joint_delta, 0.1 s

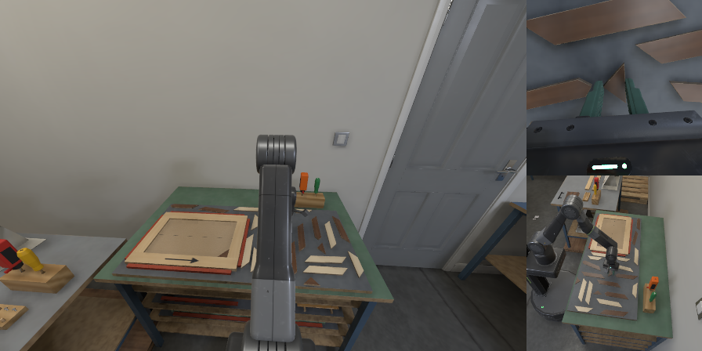R joints -1 49 84 0 47 100, 585 -56 845, 1 0 -100, -99 15 -1, 30. Torso joints 448. Base. Camera -76 6 1517, 88 6 -47, 7 -100 0

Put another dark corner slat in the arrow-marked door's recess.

R483481492500528538470 B500500500
